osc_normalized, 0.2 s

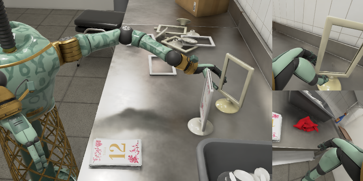R 373 -88 135, 0 0 -100, 100 0 0, 81, tips 13 -10 103, 18 89 104, 3 90 105. L 457 588 78, 82 7 -56, 8 -100 -1, 40, tips 12 -13 104, 18 -66 105, 3 -66 105. Camera 864 -177 663, -60 52 -61, 65 76 0

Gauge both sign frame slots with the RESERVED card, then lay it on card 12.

[0.000, 0.000, 0.000, 0.000, 0.000, 0.000, -1.00, 0.000, 0.000, 0.000, 0.000, 0.000, 0.000, 0.000, 0.000, 0.000, -0.142, 0.006, 0.012, -0.001, 0.079, -0.068, 0.01, 0.000, 0.000, 0.000, 0.000, 0.000, 0.000, 0.000, 0.000, 0.000]
